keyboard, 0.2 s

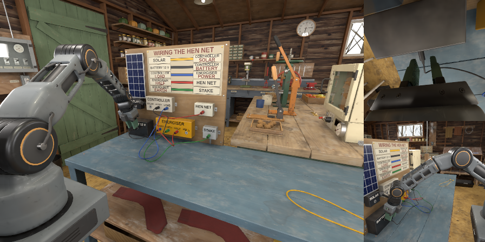R -282 294 944, 15 94 30, 89 0 -45, 27. Base. Camera 375, 0 28 96, 100 1 0

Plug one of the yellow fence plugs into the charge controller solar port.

> d9 r18 s37 i1 e7
